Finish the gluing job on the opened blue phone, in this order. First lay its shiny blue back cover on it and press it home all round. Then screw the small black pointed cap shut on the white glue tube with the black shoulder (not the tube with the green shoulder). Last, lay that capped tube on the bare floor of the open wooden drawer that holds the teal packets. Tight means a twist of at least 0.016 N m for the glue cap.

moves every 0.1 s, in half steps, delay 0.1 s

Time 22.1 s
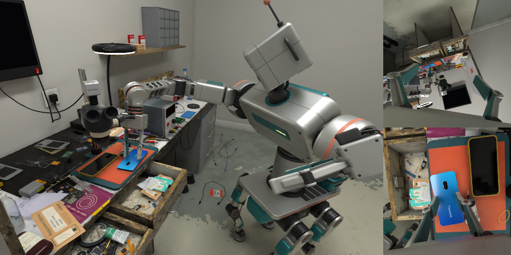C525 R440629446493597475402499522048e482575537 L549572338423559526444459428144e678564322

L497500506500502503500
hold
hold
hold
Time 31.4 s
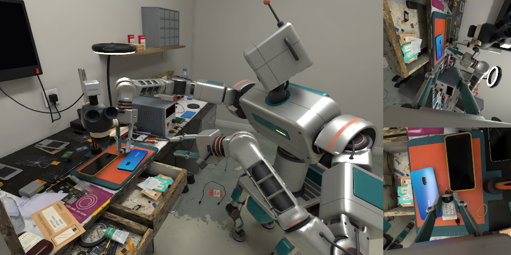C525 R429626455494596474403500523033e482575540 L490600416424535556472406520042e588619325

R604442449499510486500e505464494
R607442430499516477500
R605444418499520472500
R602446409499522469500
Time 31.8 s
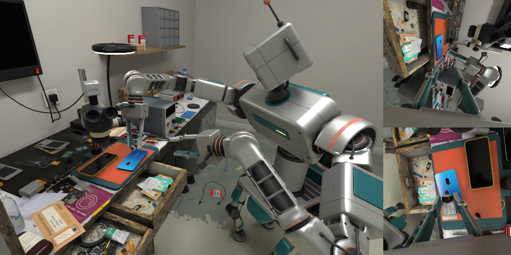C525 R444617447499596473405507529033e483571539 L490600416424535556472406520042e588619325

R599446406499524466500 L499502501
R594448407497524468500 L490504507
R587452414499522469500 L481510515500500503500
R570462429497518473500 L473514521
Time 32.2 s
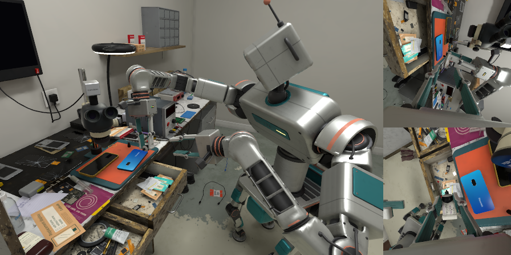C525 R461608430514595472413526543033e483567524 L489601417424535556472406520042e587620326

R554472447498514479500 L471514522
R533482467 L478508515
hold
R507496493
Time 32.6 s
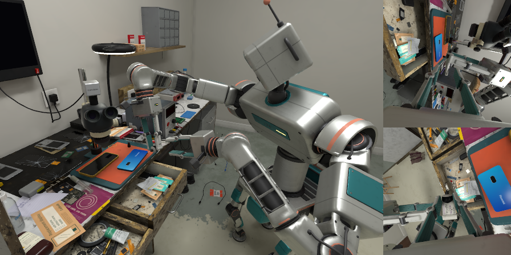C525 R468604424521593470419533548033e483566519 L486602420424534556473406520042e584621328

hold
hold
hold
L489506506
L478510515e484500512
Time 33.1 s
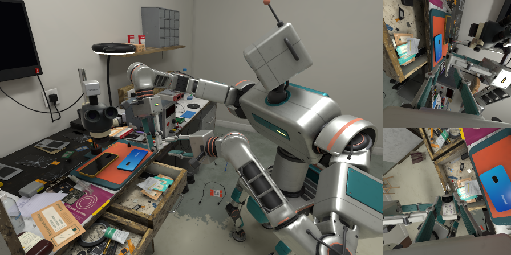C525 R469604423521593470419534548033e483566519 L485602420424534556473406520042e584621329

L468516523
L464516527500498500500
L463516526
L464516527
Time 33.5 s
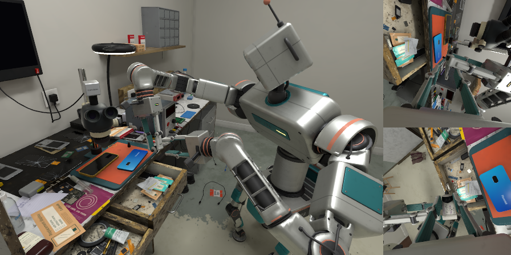C525 R469604423521593470419534548033e483566519 L481604423424534555473406520042e580622331

L467516524
L471514522
L479510514
hold
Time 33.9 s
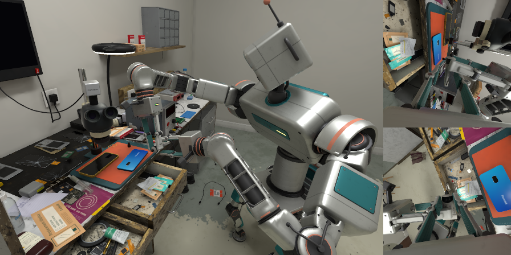C525 R469604423521593470419534548033e483566519 L475607427424534555472406520042e576623336

hold
L499500501500500500471
hold
hold
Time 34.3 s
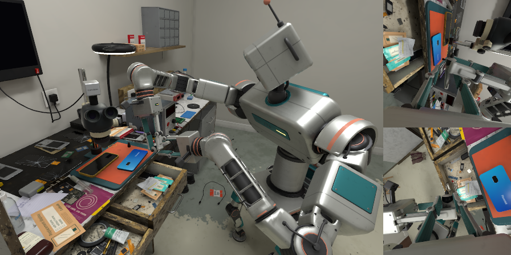C525 R469604423521593470419534548033e483566519 L474608428424534555472406520034e575624337

hold
hold
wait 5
R500500500500500500517
hold
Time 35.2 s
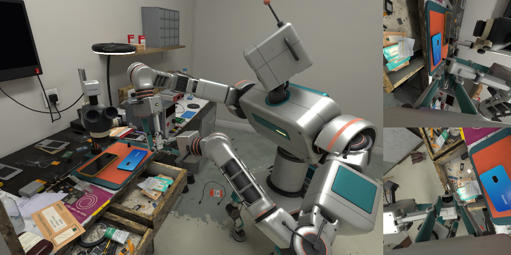C525 R469604423521593470419534548033e483566519 L474608428424534555472406520015e575624337

hold
hold
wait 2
R497492503
R493476510
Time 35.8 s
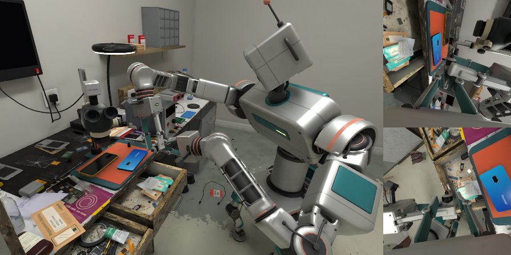C525 R469604423521593470419534548050e483566519 L474608428424534555472406520015e575624337

R487468523501494501497
R476468541503484506500
R468484555506474511497
R465504568508466512500 L498502496
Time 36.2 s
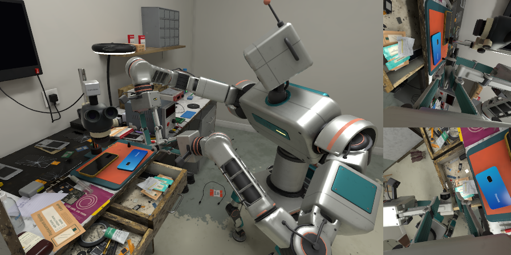C525 R465599428520594472415531543047e484562520 L474608429424534555472406520015e575624338

R462520574511460515497 L497500492496502504500
R462528574511458515500 L500500497488506510500
R461528573509458517500 L500500500478510515500
R461530573509458517500 L500500500470514521500
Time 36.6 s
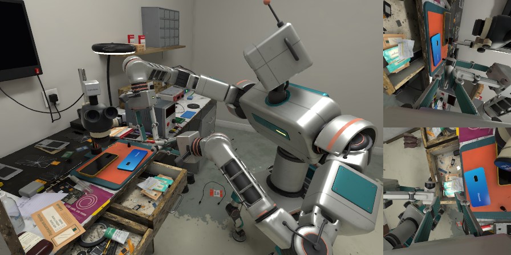C525 R459603440518597481405522523044e485560525 L474608428424534555477406526015e575623336

R461530573509458517496 L500498500466516526500e501466482
R462532571512458516500 L500500500464516527500
R462530571512458516500 L500500500464516527500
R462530571512458516500 L501500501463516526500
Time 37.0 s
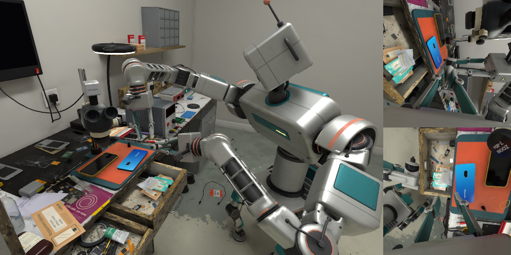C525 R453608451512599490401512501040e485559531 L474608428424534555494411545015e575618334

R459532574509458517495 L500500500463516526500
R454534574509458517500 L500500500463518526500
R445540575509460514500 L500500500463518526500
R431550572509466514500 L500498500463518529500
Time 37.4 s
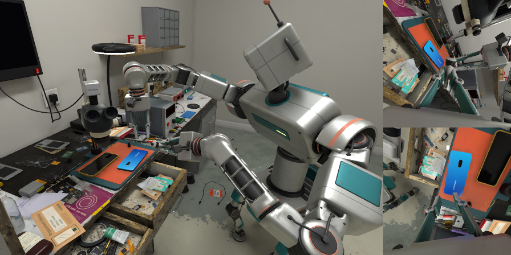C525 R445613463505600497403504478035e485559538 L474607428424534555511423563015e575613331

R419558564507474510500 L501500499463516529500e502464486
R415562555505484507500 L500500500462516527500
R421554542502492504497 L500500500463516526500
R438544530 L500500500463516526500
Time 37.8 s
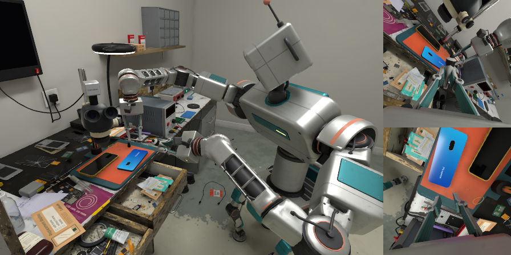C525 R432623473501600500406501467035e484563539 L474608428424534555528441576015e576607329

R456528519 L500500500464518527500
L501500499464518527500
R489506503 L501500499463516526500
L500500500463516526500
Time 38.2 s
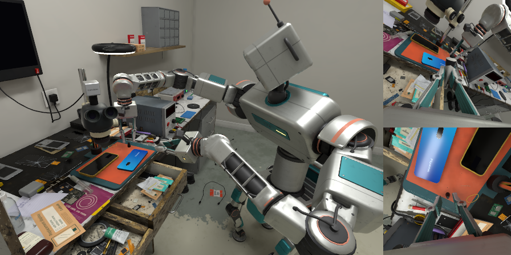C525 R427626475501600500406500466032e484565538 L474608428424534555541460582015e576604328

R500502500501500501500 L500498500462516527500
R500502500 L500500500463516526500e501462493
L500498500466516526500
L500500500470514521500
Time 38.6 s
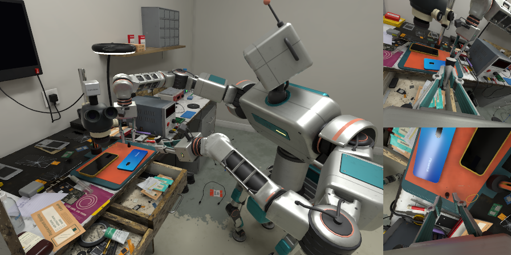C525 R427626475500600500406500466032e483565537 L474608428424534555553485583015e576599327

L500500500477510517500
hold
hold
L500500500499502501500
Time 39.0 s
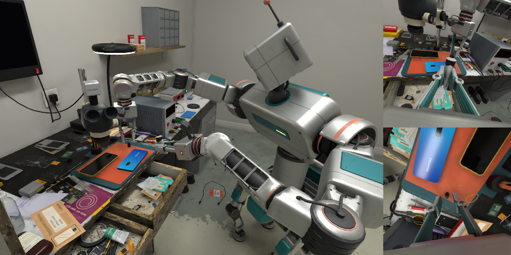C525 R427627475500600500406500466032e483565537 L474607428424534555558500581015e576594327

hold
hold
hold
R500508500500500500496
R500518500
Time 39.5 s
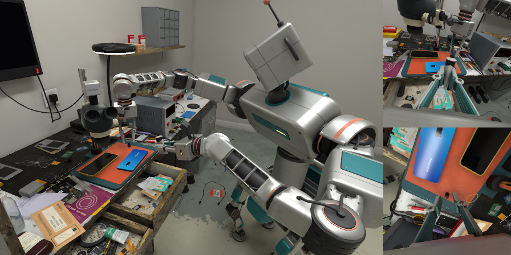C525 R427626475500600500406500466032e483565537 L474608428424534555559500581015e576594327

R500526500
R500528500
R500526500
R500524500
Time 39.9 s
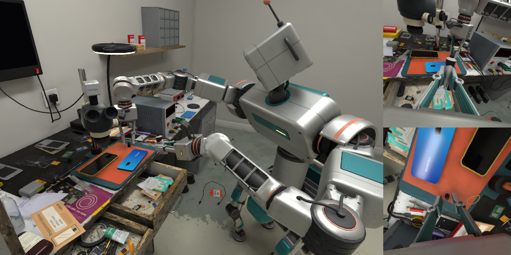C525 R427630475500600500406500466028e483568538 L474608428424534555559500581015e576594327

R500518500
hold
hold
R500500500500500500484
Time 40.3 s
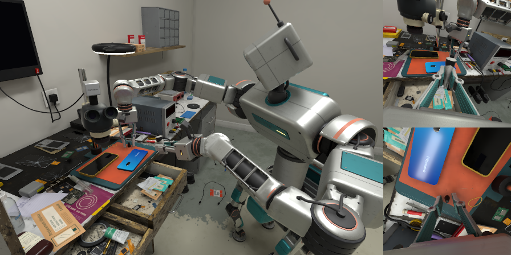C525 R427633475500600500406500466028e483569538 L474608428424534555559500581015e576594327

hold
hold
hold
hold
hold
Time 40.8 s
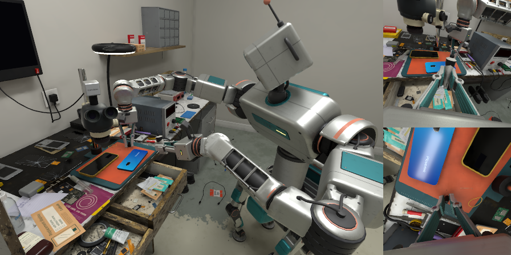C525 R427633475500600500406500466014e483569538 L474608428424534555559500581015e576594326

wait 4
R500488500
R500478500
R500478500
R500488500
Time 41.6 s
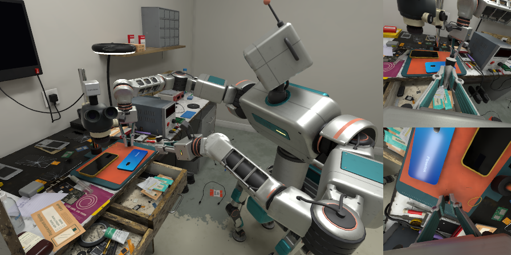C525 R427632475500600500406500466014e483568538 L474608428424534555559500581015e576594327

hold
hold
hold
hold
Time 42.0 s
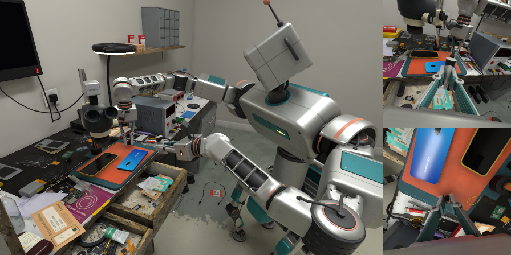C525 R427630475500600500406500466014e483567538 L474608428424534555559500581015e576594327

R500484500
R504466498
R511450494
R522442491
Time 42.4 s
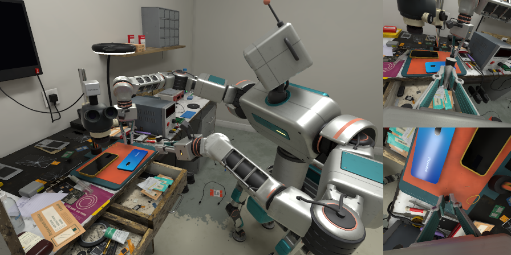C525 R427627475500600500406500466014e484565538 L474608428424534555559500581015e576594327

R530446485
R539448481500498500500
R543450480500488500500
R544450478499474499500
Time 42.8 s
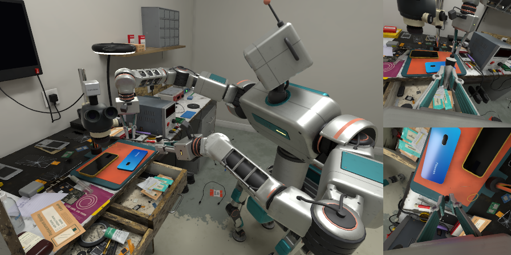C525 R432618472499600500406500466014e485560538 L474608428424534555559500581015e576594327

R544450478499446499500
R544452475500418497500
R543452474500390497500
R543452471497370497500
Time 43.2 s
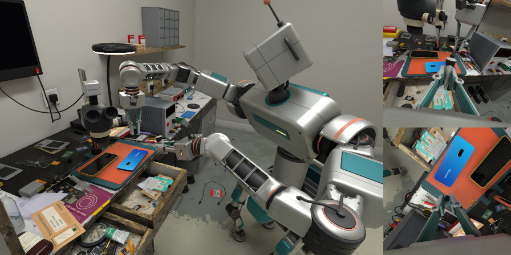C525 R439610469500600500422500438014e487555538 L474608428424534555559500581015e576594326

R541454470496360496500
R541454467493356496500
R539454463491354498500
R538456462489354498500
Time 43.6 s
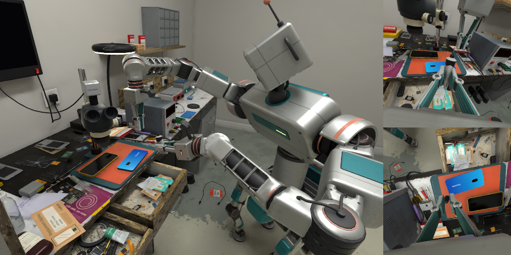C525 R446603464503600498488498401014e489549535 L474608428424534555559500581015e576594326

R536456460486354498500
R536458457484354496500
R536458455480354498500
R535460453479354500500
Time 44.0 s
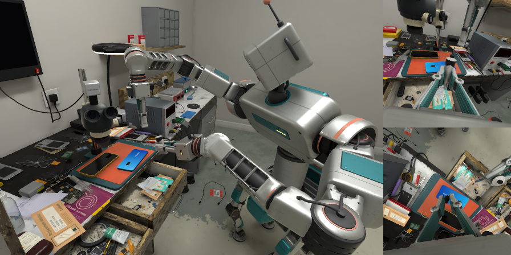C525 R452595457508600494564491424014e491545531 L474608428424534555559500581015e576594327

R533462452475354501500
R530462449473354503500
R530462449469356504500
R530462449466356507500
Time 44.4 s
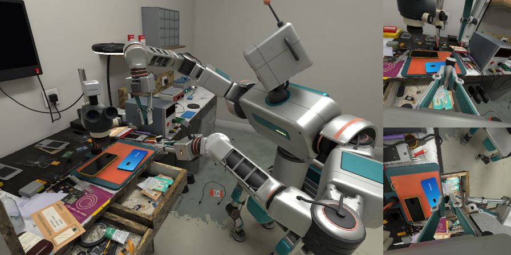C525 R457589449514598489599485496014e492543525 L474608428424534555559500581015e576594327

R530462449462358509500
R532466448461360510500
R533476446461370510500
R535490448464384510500
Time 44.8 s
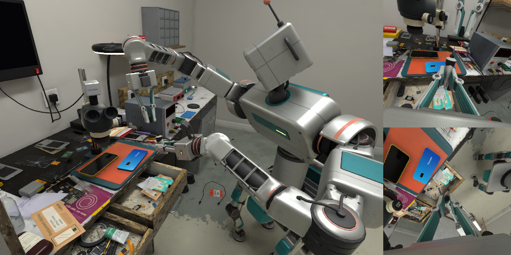C525 R462583441521596483572497570014e492542520 L474607428424534555559500581015e576594327

R532508456471412508500
R525522466478438507500
R518522481487464505500
hold
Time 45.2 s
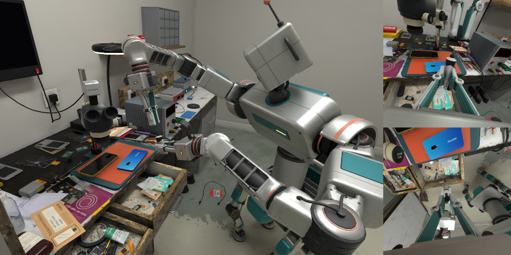C525 R467584434526594479530512594014e491545518 L474608428424534555559500581015e576594327

hold
hold
hold
hold
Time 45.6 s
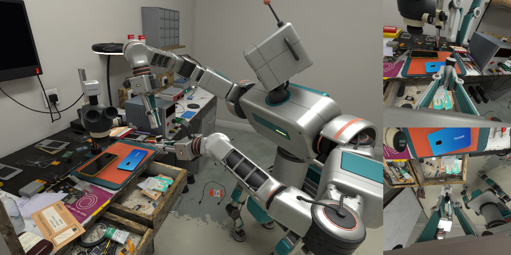C525 R468585433526594479526514596014e491545518 L474607428424534555559500581015e576594326

R500504500497502500500
R501508499494502503500
R504514498492502503500
R504516498492502503500
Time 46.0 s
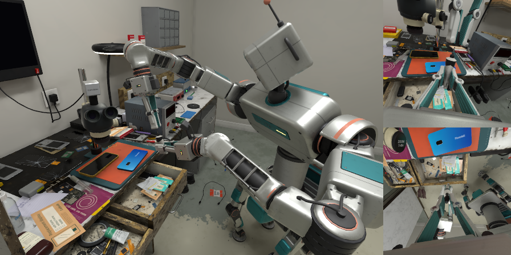C525 R468587433525594477526517595014e490547521 L474608428424534555559500581015e576594326

R506516497493502502500
R506516497
R506516497
R503514497
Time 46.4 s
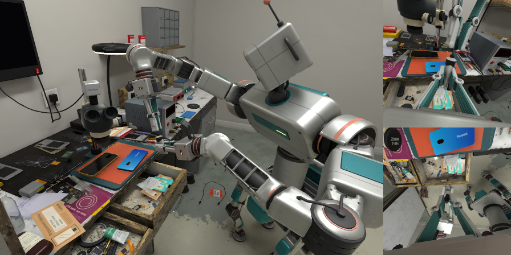C525 R469589433524594474527520594014e489549524 L474608428424534555559500581015e576594326

R501510499
R501508499501500501500
R504506498502502507500
R507504495503502514500
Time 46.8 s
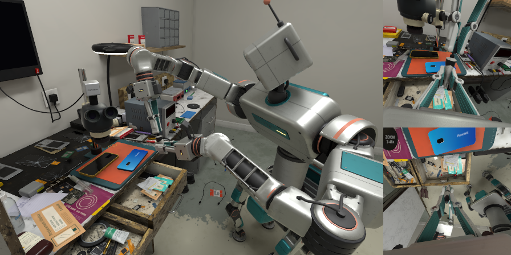C525 R469591433523594474527519594014e489550524 L474608428424534555559500581015e576594327

R508502497505504521500
R508502497507504522500
R507504498
R504506498
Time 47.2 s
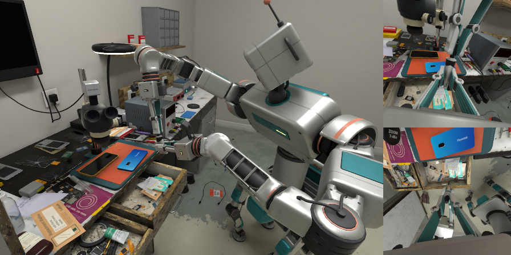C525 R471591432512596476527520594014e490547525 L474607428424534555559500581015e576594326

R501506499
R499504499
R497502500
R496502502
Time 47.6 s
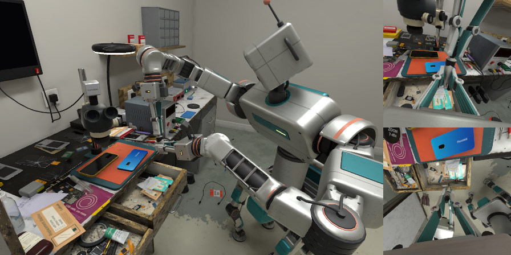C525 R471592432511597477527520594014e490547525 L474607428424534555559500581015e576595326

R496502502499500499500
R496502502498498496500
R496502502500498489500
R497502500499496483500
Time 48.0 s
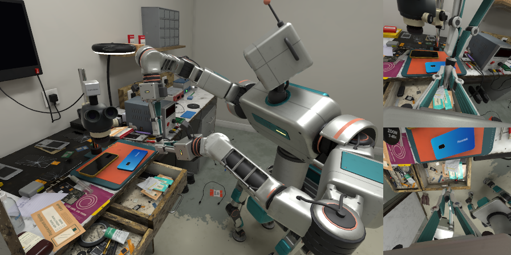C525 R470592432513596476527520594014e489548525 L474608428424534555559500581015e576594327

R499504499502496480500 L501500499
R500504497503496481500
R501502499504496487500
R501502499
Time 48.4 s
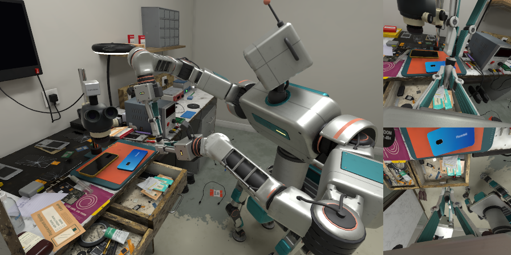C525 R470593432524595478526516595014e489549521 L474608428424534555559500581014e576594326

hold
hold
hold
R501502499512542490500
R500502500522584479500
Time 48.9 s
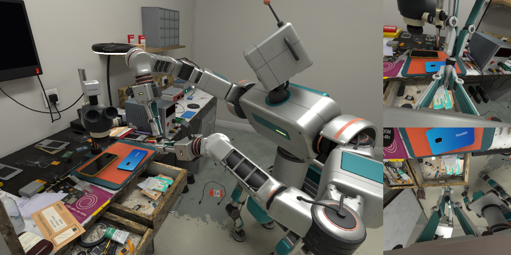C525 R470593432525594478527515595014e489549520 L474608428424534555559500581014e576594326

R501502499530616473500e501496499
R500502500533628470500
R501502499534632469500
R503502500534634469500
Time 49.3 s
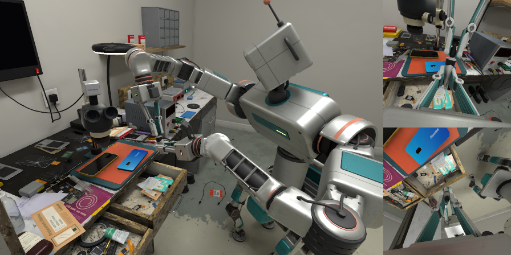C525 R470593432525594478577494563014e489549520 L474608428424534555559500581014e576594326

R500504500534636469500
R500502500535636470500
R500502500535636470500
R500502500535634470500e504490501
